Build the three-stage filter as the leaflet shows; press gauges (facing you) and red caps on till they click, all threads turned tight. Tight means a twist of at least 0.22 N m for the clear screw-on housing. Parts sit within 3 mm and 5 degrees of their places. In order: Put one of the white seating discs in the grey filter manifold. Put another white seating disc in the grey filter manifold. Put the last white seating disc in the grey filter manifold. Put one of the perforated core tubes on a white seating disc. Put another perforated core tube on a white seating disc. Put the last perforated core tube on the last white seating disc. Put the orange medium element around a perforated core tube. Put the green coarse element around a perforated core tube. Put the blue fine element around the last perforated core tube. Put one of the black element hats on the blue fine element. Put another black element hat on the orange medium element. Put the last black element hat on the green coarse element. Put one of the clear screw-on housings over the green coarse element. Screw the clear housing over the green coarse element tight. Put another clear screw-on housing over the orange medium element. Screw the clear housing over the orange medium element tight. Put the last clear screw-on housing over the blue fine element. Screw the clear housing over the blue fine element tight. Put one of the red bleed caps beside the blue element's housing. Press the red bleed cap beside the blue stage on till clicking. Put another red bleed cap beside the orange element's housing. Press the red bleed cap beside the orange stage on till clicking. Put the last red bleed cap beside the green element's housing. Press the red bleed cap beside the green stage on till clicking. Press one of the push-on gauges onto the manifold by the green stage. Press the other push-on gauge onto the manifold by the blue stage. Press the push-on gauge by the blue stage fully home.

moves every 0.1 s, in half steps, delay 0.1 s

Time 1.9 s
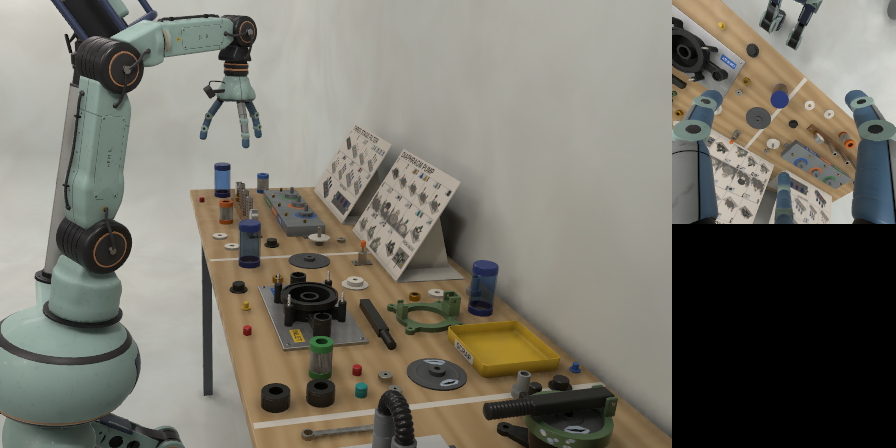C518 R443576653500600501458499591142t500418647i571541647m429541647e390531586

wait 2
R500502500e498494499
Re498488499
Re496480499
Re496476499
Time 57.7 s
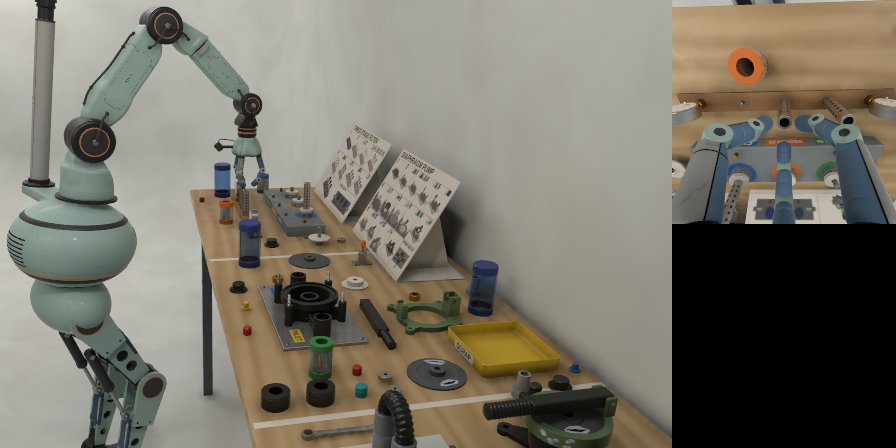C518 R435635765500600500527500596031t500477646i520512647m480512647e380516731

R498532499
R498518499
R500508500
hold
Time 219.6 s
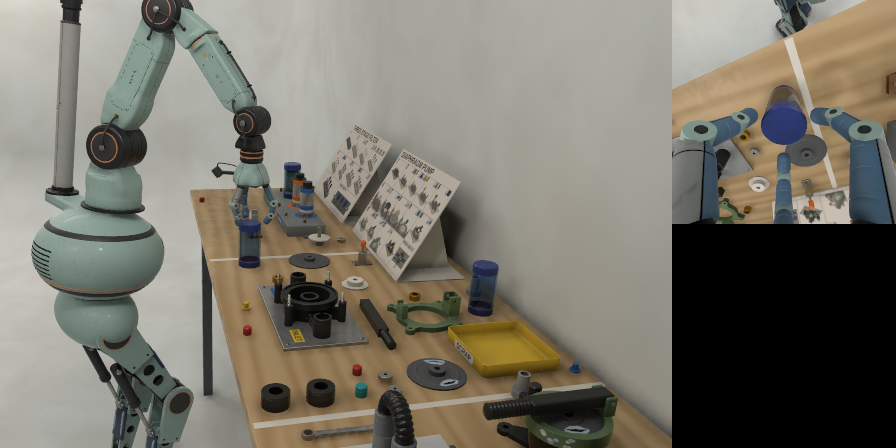C518 R453632659500600500558500582068t500458647i537521647m463521647e397506681

R500516500
R500508500
hold
hold
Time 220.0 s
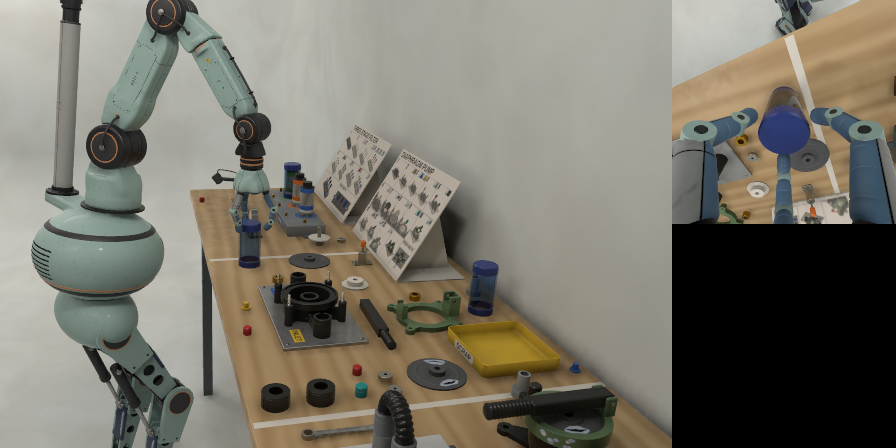C518 R453634659500600500558500582068t500458647i537521647m463521647e399507680

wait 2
Rt500506500i496498500m505498500
hold
Rt500506500i496498500m505497500
Rt500506500i496498500m505497500
Rt500506500i496498500m505497500
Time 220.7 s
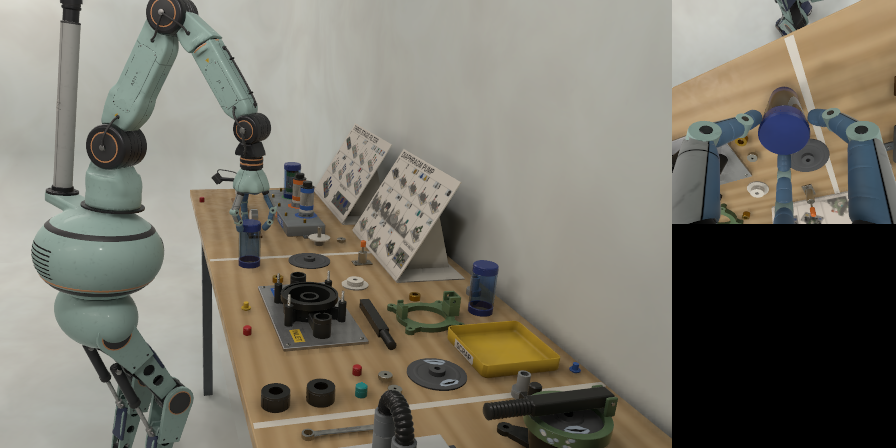C518 R453634659500600500558500582059t500464647i533519647m468519647e399507680

Rt500501500i496498500m505497500
Rt500505499i495497499m505497499
Rt500513495i485491495m515491494
Rt500522491i475486489m524486488
Rt500524490i472483487m528484486
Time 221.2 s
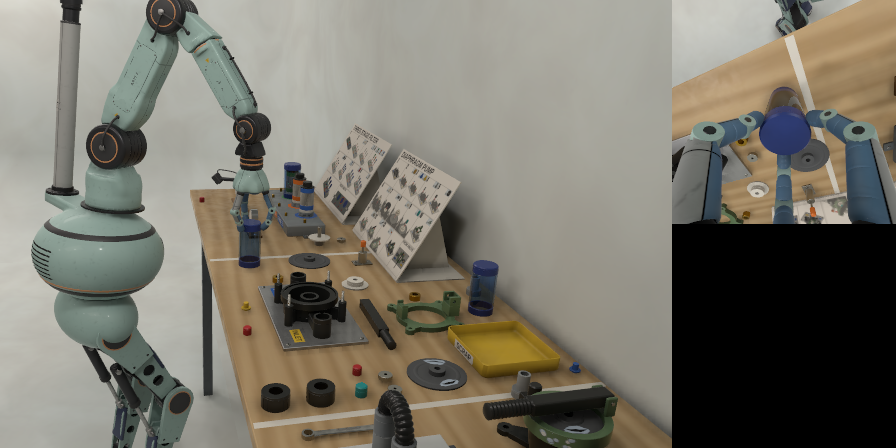C518 R453634659500600500558500582053t500467647i531518647m471517647e399507680

Rm527484487
Rm526484487
hold
Rt500522492
hold
R500486500500496500500
R500460500500492500500
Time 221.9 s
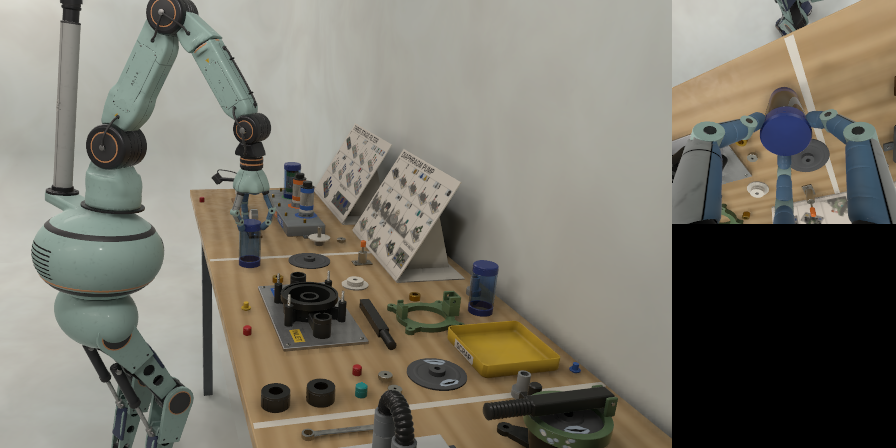C518 R453634659500600500557500582051t500468646i531519646m472517646e398506680

R501432506500480500500
R501408513500464500500
R505400524500456500500
R509402539500452500500
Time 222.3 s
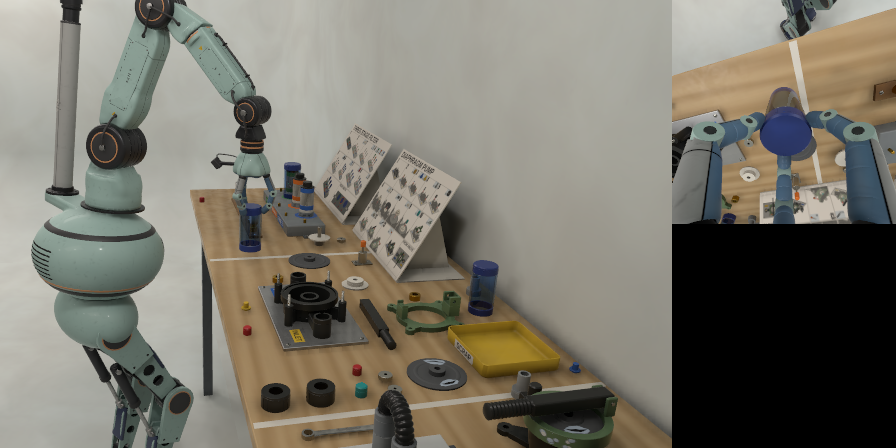C518 R453621660500600500544500590051t500468646i530518646m472517646e390503683

R515412558500450500500
R517426572502450501500
R519440586500450503500
R520454594502450501500
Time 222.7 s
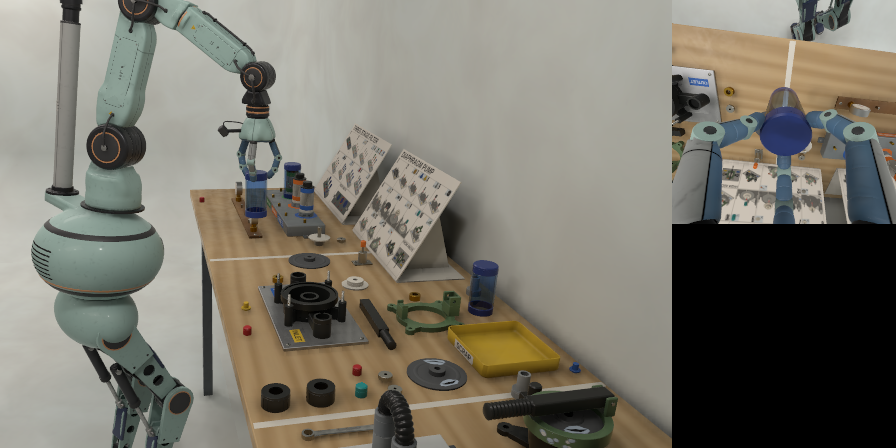C518 R456600674500600500504500600051t500468646i530518646m472517646e378500688

R523466601502450501500
R523476604502450501500
R523484604503452500500i474482487
R522486605503452500500
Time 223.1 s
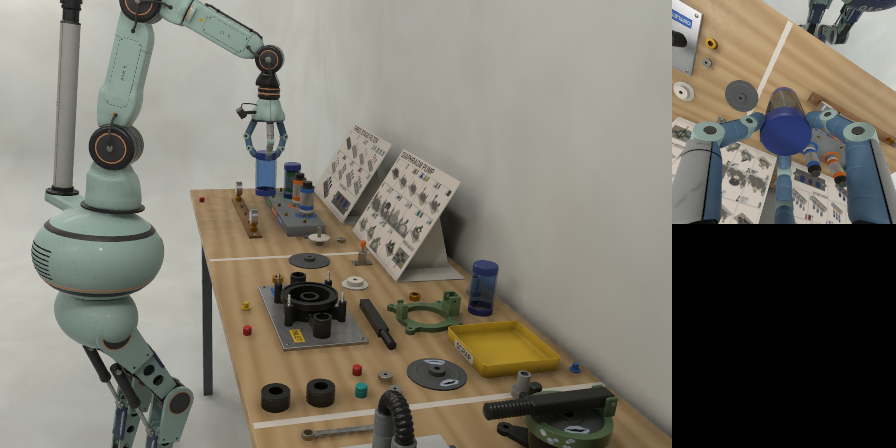C518 R460592696500600499466501594051t500468646i530518646m472517646e380501691

R524486607503450500500
R524488607503450500500
R524488607502452501500
R524488607502452501500
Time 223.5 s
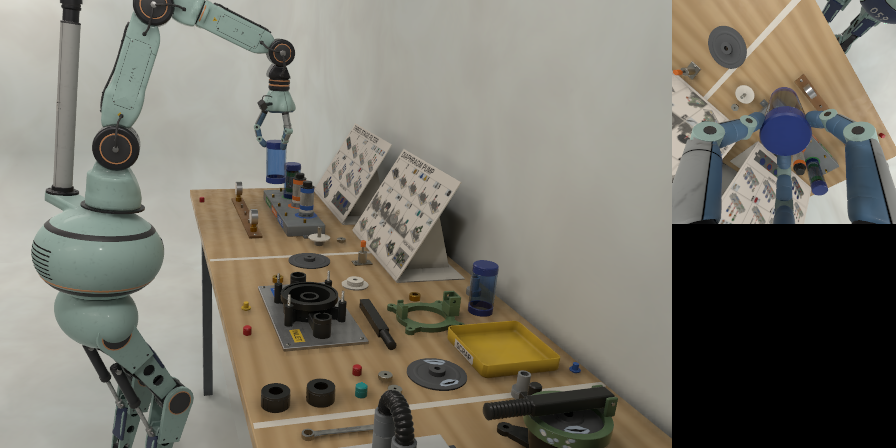C518 R465590716500600499438500578051t500468646i531518646m472516646e384502694

R522488605503450500500
R522488605503450500500
R523490604503452500500
R524492607503452500500
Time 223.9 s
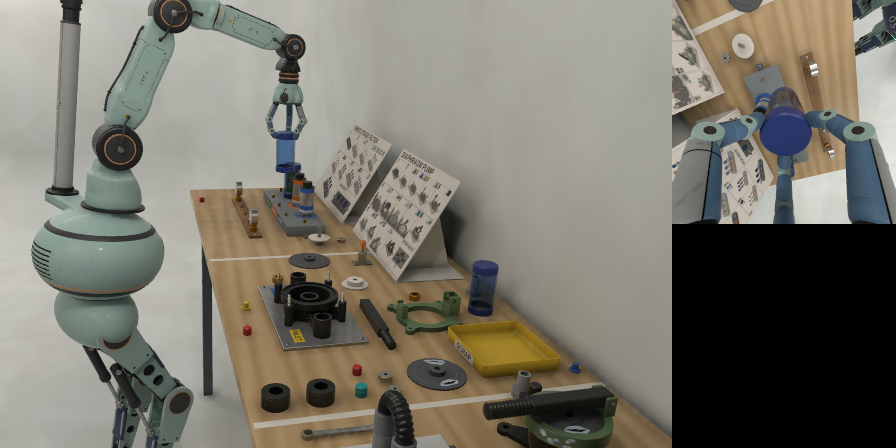C518 R470586742500600499411500546051t500468646i531518646m472516646e396508705

R524494607503450500500
R524498607502450501500
R523510601500452500500
R520524591501456498500
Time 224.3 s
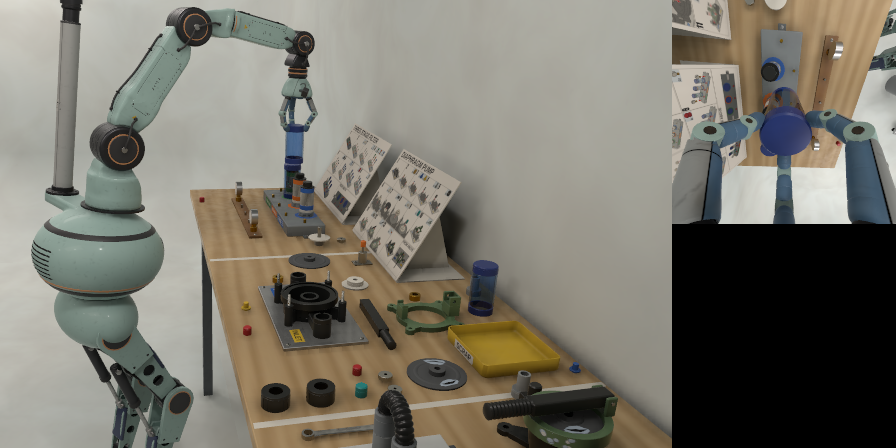C518 R475585766499600499401499510051t500468646i531518646m472516646e406519717

R513534567503464500500
R505538534503478500500
R503534510503490500500
R502524501
